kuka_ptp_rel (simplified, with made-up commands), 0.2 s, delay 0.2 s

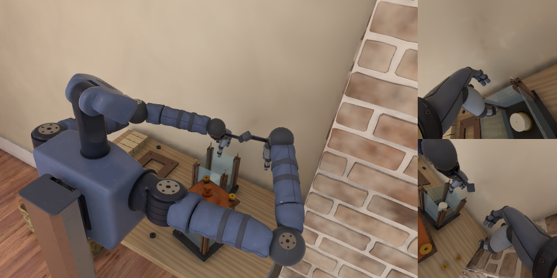R joints 81 85 -58 115 91 -71 12, 477 -366 1204, 5 2 -100, 94 33 6, 38, tips 15 21 124, 24 73 126, 6 74 126, -10 40 66, -21 39 59. L joints 87 -10 -92 64 46 -85 84, 617 -128 1055, 7 7 -100, -99 -15 -8, 60, tips 15 -9 124, 24 -84 125, 7 -84 125, -10 -40 66, -21 -39 59. Torso joints 779. Base. Camera -450 -606 1994, 71 36 -61, 51 -86 7

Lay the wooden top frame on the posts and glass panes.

R: PTP_REL {A1 -0.02, A2 0.12, A3 0.00, A4 -0.07, A5 0.13, A6 0.08, A7 -0.17}
R: GRIP(37.9)
L: PTP_REL {A1 -0.01, A2 7.85, A3 0.74, A4 8.46, A5 0.11, A6 -0.34, A7 -0.61}
